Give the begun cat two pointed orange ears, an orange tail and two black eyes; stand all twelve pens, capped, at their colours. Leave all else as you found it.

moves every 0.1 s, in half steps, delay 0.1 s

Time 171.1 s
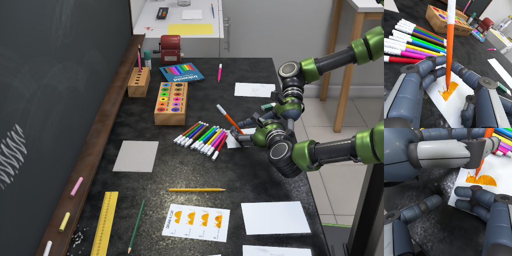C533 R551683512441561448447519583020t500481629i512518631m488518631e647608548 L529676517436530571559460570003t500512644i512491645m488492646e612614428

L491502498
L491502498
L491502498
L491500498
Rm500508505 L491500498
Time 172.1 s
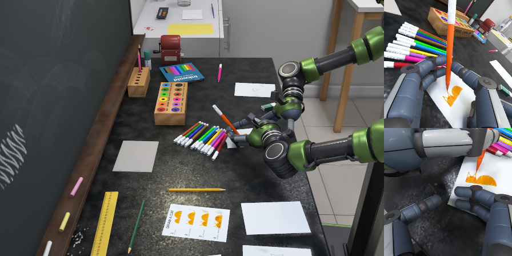C533 R551683512441561448447519583020t500481629i512518631m488518631e647608548 L526675517436530571559460570003t500512644i512491645m488492646e612615430

hold
hold
hold
L502500504500508500500
L503500510500516500500
L504500515500528500500
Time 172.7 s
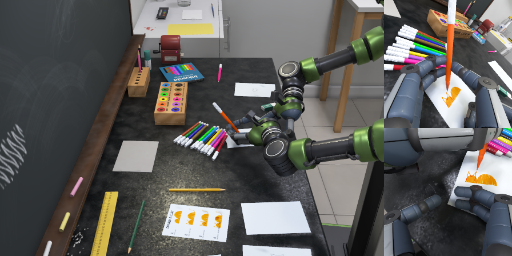C533 R551683512441561448447519583020t500481629i512518631m488518631e647608548 L526674517437530572560460569003t500512644i512491645m488492646e612614430

L503500520500534500500
L503500522500540500500
L505500524498544499500
L505500526498546499500
L505502526498548499500
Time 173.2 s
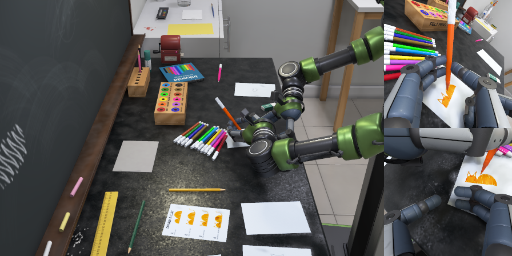C533 R551683512441561448447519583020t500481629i512518631m488518631e647608548 L528674521457530585576460552003t500512644i512491645m488492646e605617436

L507500528500548500500
L505500526500546500500
L505500526500542500500
L505500524500538500500
Rm500508503 L504500518500532500500
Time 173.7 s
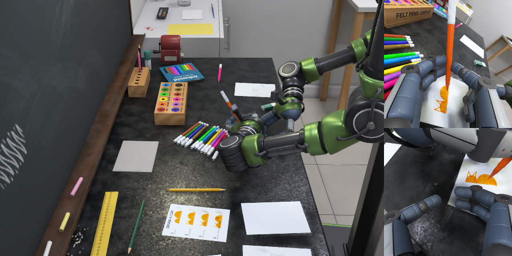C533 R551683512441561448447519583020t500481629i512518631m488518631e648608548 L530674527489530595589460523003t500512644i512491645m488492646e589619443

L502500514500524500500
L501504508
L502510504
Rm500509504 L502512501499502502500
L502510501
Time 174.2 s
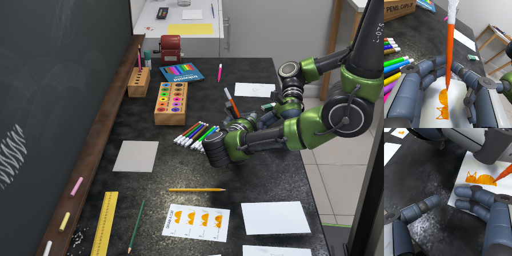C533 R550683512441561448447519583020t500481629i512518631m488518630e648608548 L531674530505530595591460508003t500512644i512491645m488492646e579618447

L499506504
L497502508
L497500510
L497500510
L496500509
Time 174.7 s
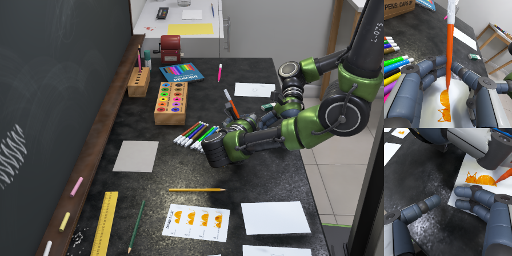C533 R550683512441561448447519583020t500481629i512518631m488518630e647608548 L531676531505531595592461508003t500512644i512491645m488492646e578618448

L494500508
L492500507
L492502504
L490502500
L490500500
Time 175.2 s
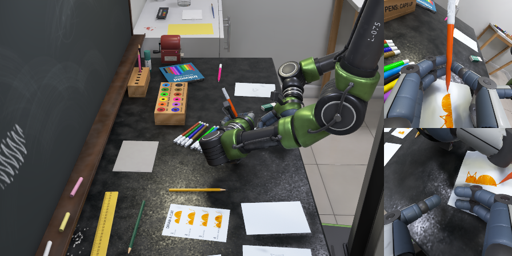C533 R550683512441561448447519583020t500481629i512518631m488518630e647608548 L530676533505531595592461507003t500512644i512491645m488492646e576618449

L490500500
L490500500
L489500502
L490500503
L491500506
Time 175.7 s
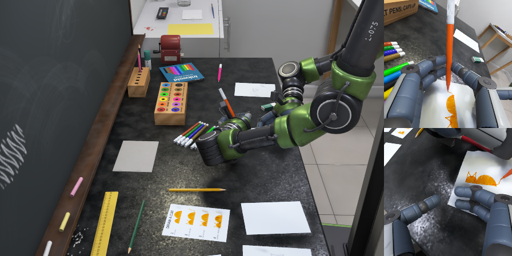C533 R550683512441561448447519583020t500481629i512518631m488518630e647608548 L527676533505531595592461508003t500512644i512491645m488493646e574617450

L492500504
L495500504
L496498502
L499492502
L500486500
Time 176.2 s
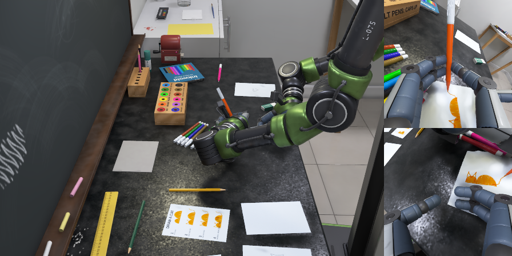C533 R550683512441561448447519583020t500481629i512518631m488518630e648608548 L526676533505531595592461508003t500512644i512491645m488493646e572617451

Rm500509505 L503488500
hold
L500498500
hold
hold
hold
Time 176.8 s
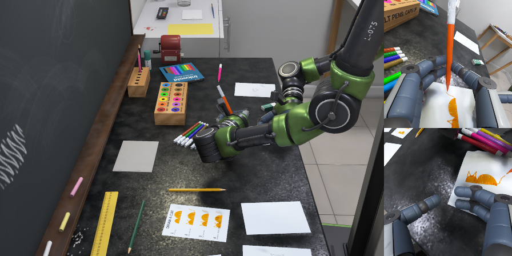C533 R551683512441561448447519583020t500481629i512518631m488518631e648608548 L526674533505531595592461508003t500512644i512491645m488493646e573617450

R501502498 L502494501
R501496498 L502488501
R500490500m500509504 L502482501
R500486500 L501480498
R500488500m500504501 L500476497501494498500
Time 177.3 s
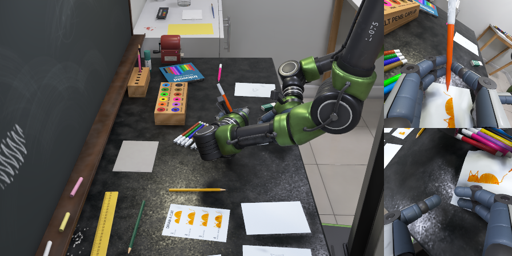C533 R551682512441561448447520583023t500481629i512518631m488524634e648607548 L526672534505531595592461508003t500512644i512491645m488493646e574618449

R501492498m500495498 L499476492501486496500
Rm500493496 L500482483502472491500i500516492
R501496498m500493497 L499490474504462488500
R503488500m500496498 L498498466503450482500
R503476500m500498499 L496500462504444478500
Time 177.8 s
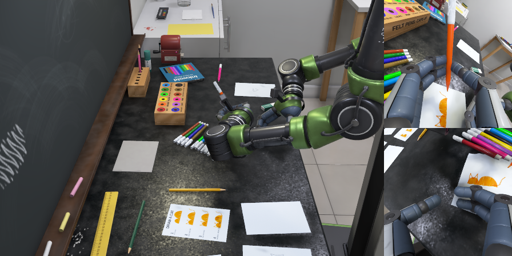C533 R550681512441561447447520583021t500481629i512518631m488520632e648607548 L525668531490530595587456523003t500512644i512491645m488493646e584619445

R500452500 L496500458505442474500
R500428500499500504500 L496498458504444471500
R498400499497500508500 L496498462506450472500
R497378498495500511500 L497500470503460475500
R487362498493498512500 L497500478504470481500
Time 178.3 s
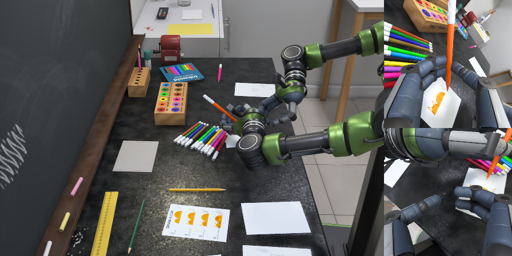C533 R550666512439559447447519582020t500481629i512518631m488518631e653604547 L523668522459533585560439552003t500512644i512491645m488493646e603617437

R473356500492496514500 L496500485502480487500
R440368503491492513500 L499500492
R406392510490490510500
R381434524490488497500 L500500500500498500500
R370474541489488485500
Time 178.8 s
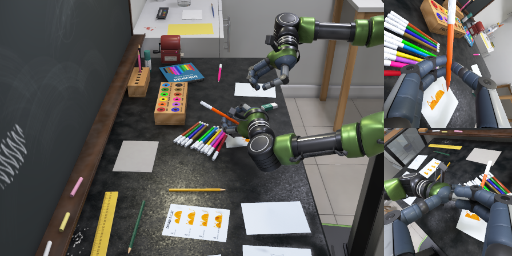C533 R539638513437551441441519579020t500481629i512518631m488518631e651606545 L523668519452536580549434558003t500512644i512491645m488493646e609616435

R378526552488490469500
R391564551488494459500 L500500500
R410578538490496460500
R429572520494496468500
R453554500497496480500
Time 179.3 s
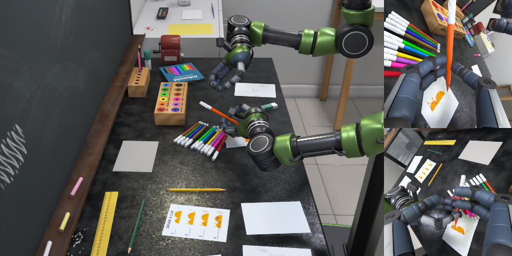C533 R514646522455558432444541572020t500481629i512518631m488518631e615618550 L522668519452536580548434558003t500512644i512491645m488493646e609616434

R471536486
R488518486
hold
R501502498
hold
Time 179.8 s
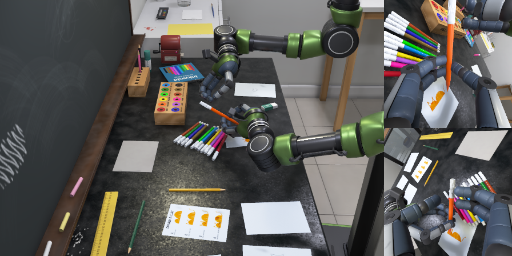C533 R509653520460560431446545571020t500481629i512518631m488518631e606619552 L522668519452536580548434558003t500512644i512491645m488493646e609616434

hold
R496504495500502497500
R493510490498504493500
R489514487497506490500
R488514489497506490500
R487514488497506490500
